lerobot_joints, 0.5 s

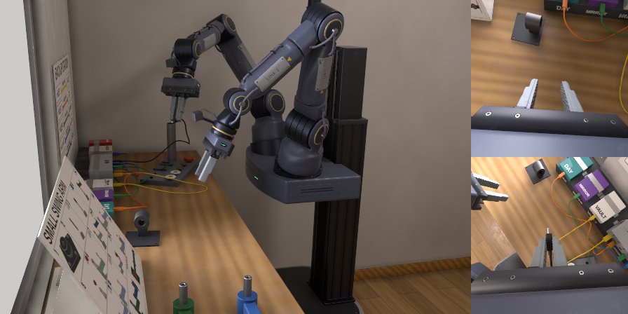R joints -22 35 28 86 -29 53 -3, 459 117 262, 23 38 -90, 86 -51 0, 10. L joints 33 5 14 123 -27 23 0, 418 336 142, 44 0 -90, 1 -100 0, 40. Torso joints 430. Base. Camera 646 1603 548, -24 -93 -27, -97 24 1
{"right_j1.pos": -22.2, "right_j2.pos": 35.4, "right_j3.pos": 27.5, "right_j4.pos": 86.0, "right_j5.pos": -28.6, "right_j6.pos": 53.2, "right_j7.pos": -2.6, "right_grip.pos": 9, "left_j1.pos": 32.6, "left_j2.pos": 4.6, "left_j3.pos": 14.3, "left_j4.pos": 123.3, "left_j5.pos": -26.7, "left_j6.pos": 22.6, "left_j7.pos": -0.5, "left_grip.pos": 36, "t1.pos": 430.4, "forward.pos": 0.0, "left.pos": 0.0, "turn_left.pos": 0.0}

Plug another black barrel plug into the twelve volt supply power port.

{"right_j1.pos": -16.6, "right_j2.pos": 25.8, "right_j3.pos": 26.4, "right_j4.pos": 77.5, "right_j5.pos": -23.7, "right_j6.pos": 67.2, "right_j7.pos": -5.3, "right_grip.pos": 0, "left_j1.pos": 32.5, "left_j2.pos": 4.7, "left_j3.pos": 14.2, "left_j4.pos": 123.3, "left_j5.pos": -26.9, "left_j6.pos": 22.7, "left_j7.pos": -0.3, "left_grip.pos": 36, "t1.pos": 430.4, "forward.pos": 0.0, "left.pos": 0.0, "turn_left.pos": 0.0}
